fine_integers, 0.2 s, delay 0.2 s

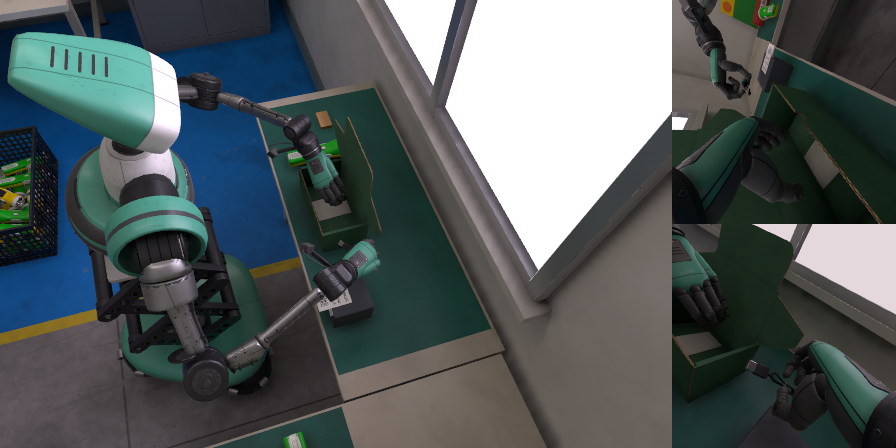R 497 -242 125, 22 31 -93, 88 35 33, 7, tips 17 30 106, 18 60 108, 6 44 66, -10 42 59, -22 40 54. L 509 4 97, 49 -4 -87, 14 99 3, 69, tips 15 -4 125, 21 -89 125, 4 -87 125, -12 -88 122, -28 -90 109. Base. Camera 180 -801 1323, 21 48 -85, 94 -34 4
49737,-24241,12543,16828,25606,6008,651,1673,3040,10637,1811,5972,10784,630,4411,6622,-972,4215,5924,-2168,4030,5370,50876,367,9697,1933,26191,-60,6892,1498,-432,12485,2081,-8908,12522,367,-8740,12533,-1234,-8783,12163,-2751,-9022,10887,0,0,0

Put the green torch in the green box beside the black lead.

49318,-18184,13119,17442,24731,1585,329,1673,3240,10536,1897,5653,10610,630,4415,6639,-974,4217,5926,-2092,4057,5295,49768,7900,14060,2393,26162,-714,6607,1494,-659,12481,2081,-8450,12523,363,-8638,12532,-1237,-8690,12164,-2746,-8934,10948,-3,8,0
